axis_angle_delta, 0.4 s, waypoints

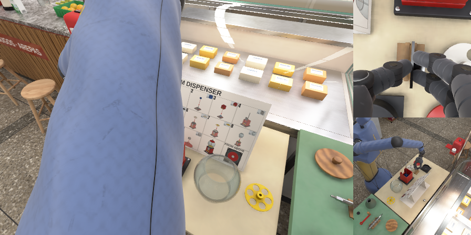R 746 70 87, -9 -33 -94, -97 26 0, 0, tips 0 -11 176, 15 10 178, -15 10 178. Base. Camera 328 -245 709, 65 18 -74, 24 -97 -2

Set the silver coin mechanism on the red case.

position: -5.2 -2.9 13.8; rotation: 0.49 0.83 0.27 0.3; thumb: 0.0 1.6 -0.7; index: 0.0 -1.1 -0.5; middle: 0.0 -1.1 -0.5
base: 0.0 0.0 0.0
